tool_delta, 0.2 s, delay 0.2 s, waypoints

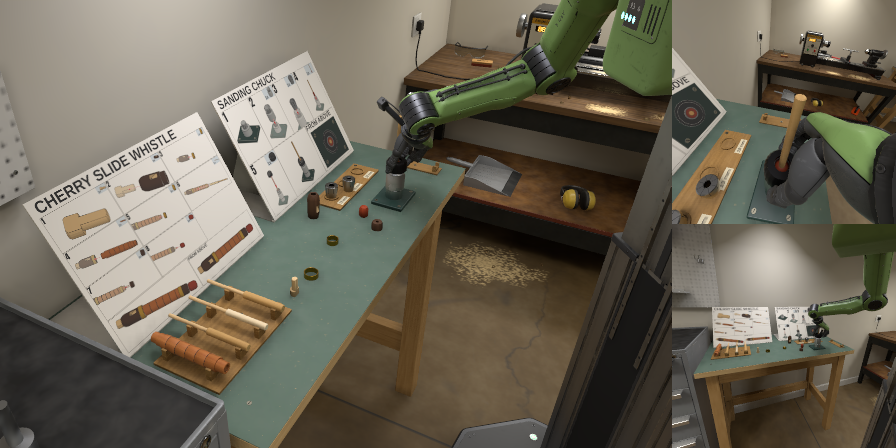R 162 641 1243, -35 92 18, 59 7 80, 54, tips 14 10 124, 24 80 126, 6 79 126, -10 41 59. Base. Camera 741, 1 55 84, 100 -2 0

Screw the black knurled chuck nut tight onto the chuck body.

R500501500523494447506t500499500i500504500m501504500r500499505 B500500499
